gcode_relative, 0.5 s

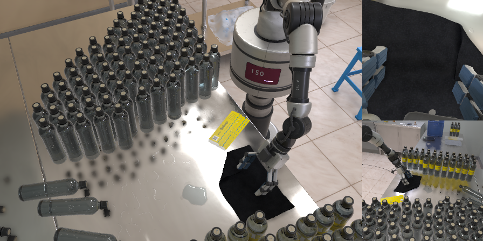R 657 74 933, 36 -37 -86, -71 -71 0, 105. Camera 1381 93 2032, -62 -24 -75, -34 94 -1

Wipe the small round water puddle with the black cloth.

G91 G1 X0.0 Y0.1 Z-11.6
